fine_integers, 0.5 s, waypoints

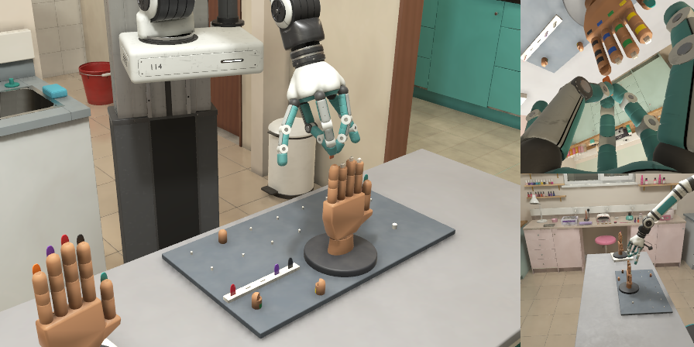R 641 178 255, 41 14 -90, 86 29 43, 0, tips 0 -1 142, 89 -29 145, 6 8 147, -5 8 148, -89 -29 145. Base. Camera 1578 -270 685, -86 29 -43, 32 95 1
64101,17833,25486,16534,23044,5179,0,0,-112,14243,8889,-2872,14475,555,777,14731,-545,793,14797,-8881,-2888,14511,0,0,0

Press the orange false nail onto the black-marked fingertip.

64302,17943,23857,17085,22767,4882,3589,0,2447,11984,8901,-2866,14467,-1550,-2107,11678,1582,-2160,11623,-8925,-2893,14508,1,-12,0
